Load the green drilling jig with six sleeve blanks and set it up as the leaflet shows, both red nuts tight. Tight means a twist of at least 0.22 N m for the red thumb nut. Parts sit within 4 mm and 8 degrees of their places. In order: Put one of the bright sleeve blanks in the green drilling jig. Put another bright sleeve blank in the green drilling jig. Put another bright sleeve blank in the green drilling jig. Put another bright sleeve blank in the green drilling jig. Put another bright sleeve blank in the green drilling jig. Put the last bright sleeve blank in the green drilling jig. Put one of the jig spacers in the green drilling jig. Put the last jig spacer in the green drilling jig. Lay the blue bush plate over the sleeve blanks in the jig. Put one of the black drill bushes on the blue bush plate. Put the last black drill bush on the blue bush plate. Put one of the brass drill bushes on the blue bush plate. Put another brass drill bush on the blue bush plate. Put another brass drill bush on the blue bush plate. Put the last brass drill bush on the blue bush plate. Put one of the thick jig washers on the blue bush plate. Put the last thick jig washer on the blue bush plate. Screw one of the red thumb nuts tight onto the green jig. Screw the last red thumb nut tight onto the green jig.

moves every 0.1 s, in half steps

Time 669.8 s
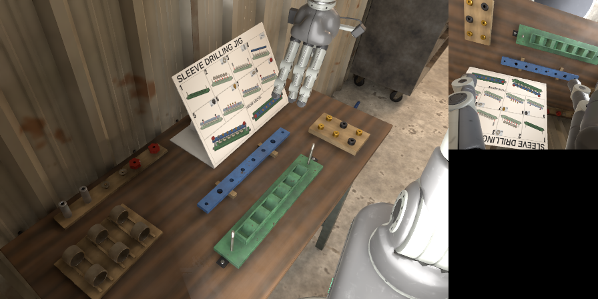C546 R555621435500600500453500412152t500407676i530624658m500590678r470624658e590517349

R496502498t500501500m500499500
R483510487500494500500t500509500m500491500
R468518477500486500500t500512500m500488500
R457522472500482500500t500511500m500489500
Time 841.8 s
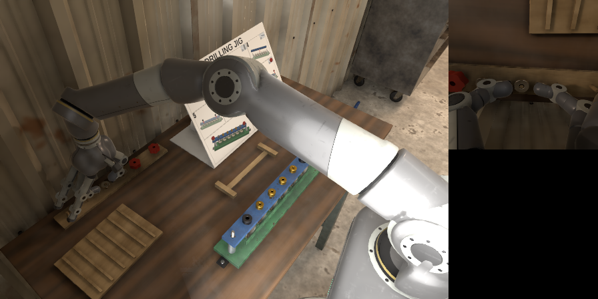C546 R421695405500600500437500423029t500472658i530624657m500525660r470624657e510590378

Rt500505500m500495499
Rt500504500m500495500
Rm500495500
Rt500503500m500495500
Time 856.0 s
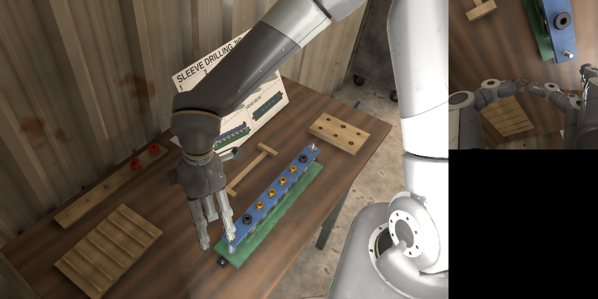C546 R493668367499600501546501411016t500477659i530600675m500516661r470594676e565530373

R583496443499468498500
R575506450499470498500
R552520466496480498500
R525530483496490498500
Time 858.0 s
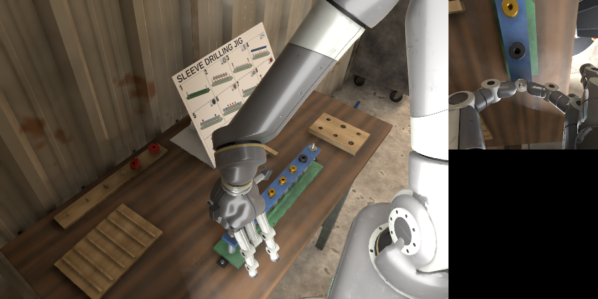C546 R511676356500600500565500424016t500477658i530600675m500516661r470594676e568527369

R500518500
R500516500
hold
R500502500
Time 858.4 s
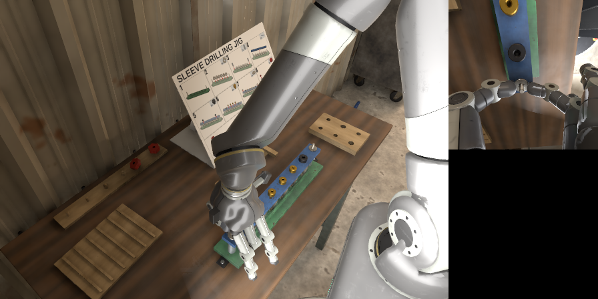C546 R510679356500600500565500424016t500477658i530600675m500516661r470594676e565529371

hold
R500500500
Rt500504498m500493497
Rt500502499m500498499
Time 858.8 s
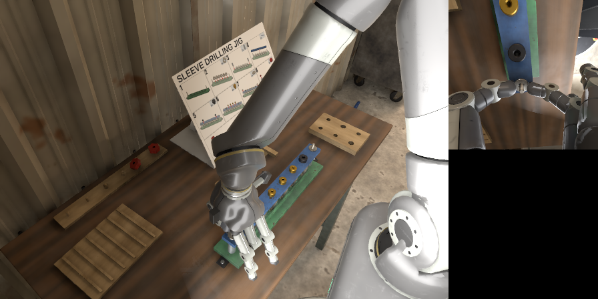C546 R511679356500600500565500424016t500477658i530600675m500516661r470594676e565529370

Rt500499500m500501500
Rt500498500m500502500
Rt500496500m500504500
Rt500492500i500507496m500510500r500509496
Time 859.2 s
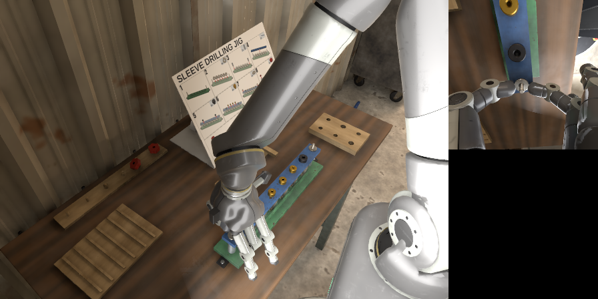C546 R511679356500600500565500424020t500475658i530600675m500518661r470594676e565529370

Rt500494500i500514491m500510500r500516491
Rt500497499i500518487m500507499r500517491
Ri500517488r500516490
Ri500512491r500513491
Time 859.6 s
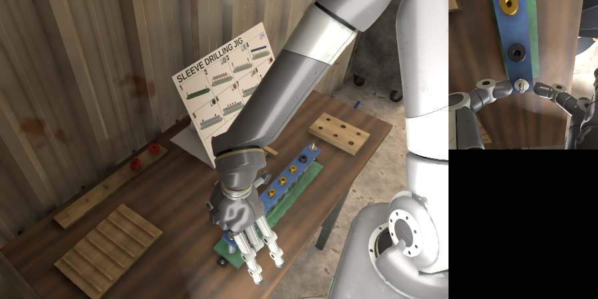C546 R511679356500600500565500424033t500471657i530619662m500527660r470614666e565529371

Ri500508494r500512491
Rr500509493
hold
Ri500501499
R500496500
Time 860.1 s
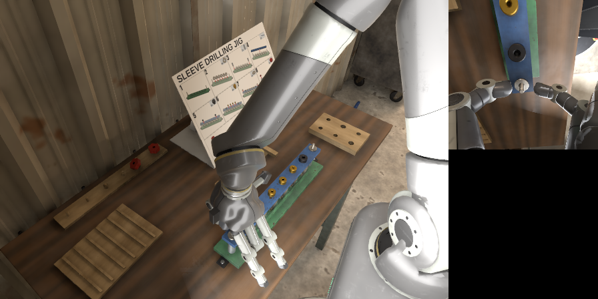C546 R511679356500600500565500424033t500470657i530624658m500527660r470625657e565529371

R500486500
R500474500e524490490
R500470500i500502498e528488488
R501472502e524488486
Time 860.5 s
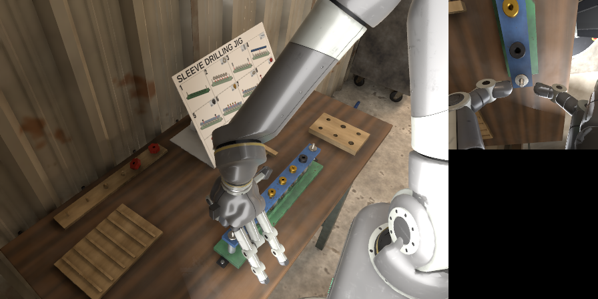C546 R510674356500600500565500424033t500471657i530623658m500527660r470625657e570527368

R500484500e514494492
hold
hold
hold
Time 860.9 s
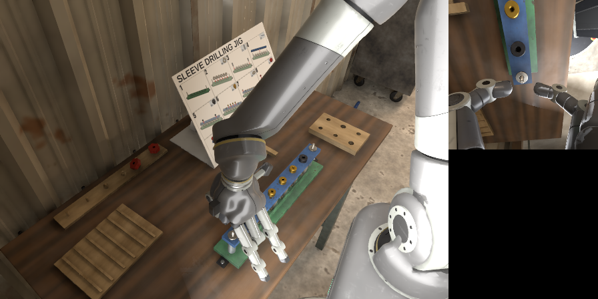C546 R510672356500600500565500424033t500471657i530623659m500527660r470625657e571526367

hold
hold
hold
R502500499
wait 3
Rt500498503m500503503
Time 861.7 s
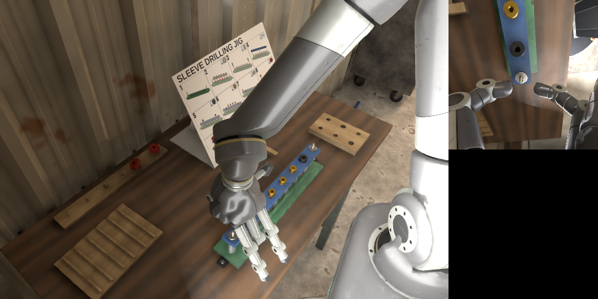C546 R511672356500600500565500424033t500470657i530623659m500527660r470625657e572526367

Rt500486514m500516513
Rt500463521m500539520
Rt500450517m500549516
Rt500451507m500543507
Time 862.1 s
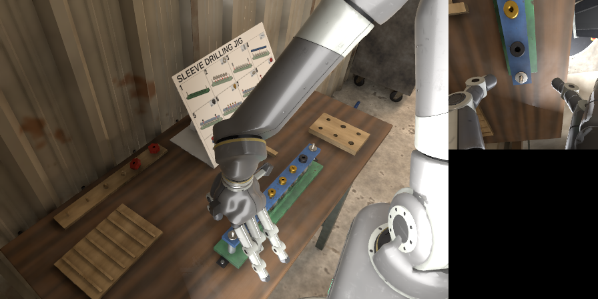C546 R511672356500600500565500424113t500433679i530623659m500569681r470625657e572526367

Rm500525500
Rt500483497m500515498
Rt500493498m500507498
hold
